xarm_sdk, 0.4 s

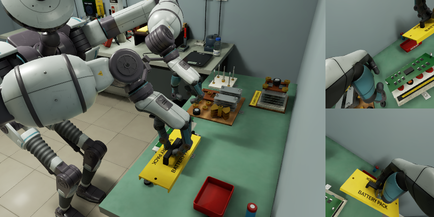R 807 -206 207, 0 0 -100, 100 -3 0, 9, tips 22 42 153, 33 71 154, 9 72 154. L 731 88 165, 3 0 -100, -100 8 -3, 17, tips 24 -31 133, 26 -83 135, 8 -54 93. Base. Camera 1040 -680 674, -40 74 -54, 89 45 -5
right.set_servo_cartesian([807.5, -206.4, 206.6, 179.9, 0.0, 88.6])
right.set_gripper_position(67)
right.move_thumb(21.8, 41.8, 152.5)
right.move_index(33.2, 71.5, 154.0)
right.move_middle(9.4, 71.6, 154.3)
left.set_servo_cartesian([730.6, 88.2, 165.3, -178.3, 0.4, -94.4])
left.set_gripper_position(123)
left.move_thumb(23.6, -30.8, 133.3)
left.move_index(25.6, -82.6, 135.2)
left.move_middle(8.2, -54.3, 93.1)
base.move(0.0, 0.0, 0.0)

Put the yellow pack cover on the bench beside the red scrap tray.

right.set_servo_cartesian([829.3, -258.2, 142.0, 179.7, 0.0, 88.5])
right.set_gripper_position(0)
right.move_thumb(22.4, 52.2, 149.3)
right.move_index(32.3, 66.1, 152.1)
right.move_middle(8.6, 65.3, 151.6)
left.set_servo_cartesian([729.8, 25.4, 156.1, -177.2, 0.4, -90.0])
left.set_gripper_position(109)
left.move_thumb(24.3, -32.7, 133.0)
left.move_index(25.6, -82.5, 135.6)
left.move_middle(8.7, -54.3, 92.9)
base.move(0.0, 0.1, 0.0)
